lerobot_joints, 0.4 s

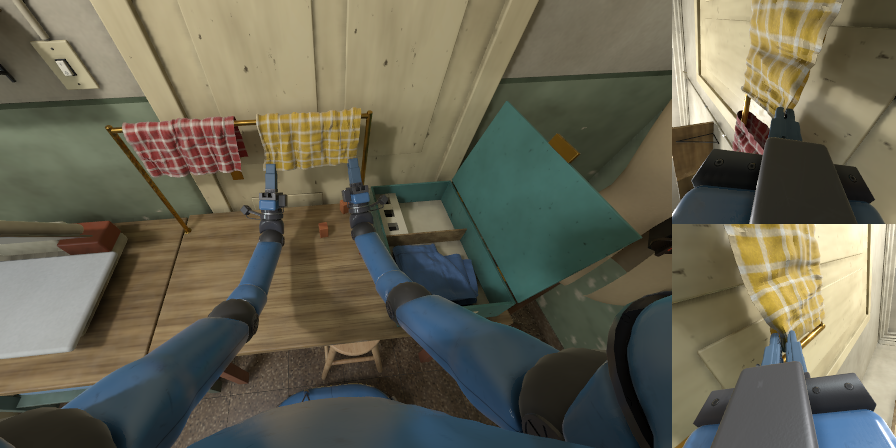R joints -8 30 42 0 64 -90, 733 -120 306, 69 10 72, -71 -10 69, 11. L joints -8 30 43 0 64 -90, 733 125 305, 69 -10 72, 71 -10 -70, 2. Torso joints 711. Base. Head -6 53. Camera 107 -7 829, 60 -6 -80, -10 -100 0
{"right_j1.pos": -8.4, "right_j2.pos": 29.9, "right_j3.pos": 42.2, "right_j4.pos": 0.1, "right_j5.pos": 64.0, "right_j6.pos": -90.0, "right_grip.pos": 11, "left_j1.pos": -7.9, "left_j2.pos": 29.6, "left_j3.pos": 42.7, "left_j4.pos": -0.3, "left_j5.pos": 63.8, "left_j6.pos": -89.8, "left_grip.pos": 2, "t1.pos": 711.1, "forward.pos": 0.0, "left.pos": 0.0, "turn_left.pos": 0.0, "pan.pos": -5.7, "tilt.pos": 52.6}

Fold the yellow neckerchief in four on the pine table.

{"right_j1.pos": -8.3, "right_j2.pos": 30.4, "right_j3.pos": 41.1, "right_j4.pos": 0.1, "right_j5.pos": 64.5, "right_j6.pos": -90.0, "right_grip.pos": 2, "left_j1.pos": -7.8, "left_j2.pos": 30.2, "left_j3.pos": 41.5, "left_j4.pos": -0.3, "left_j5.pos": 64.3, "left_j6.pos": -89.8, "left_grip.pos": 0, "t1.pos": 711.1, "forward.pos": -66.7, "left.pos": 0.0, "turn_left.pos": 0.0, "pan.pos": -5.6, "tilt.pos": 52.6}
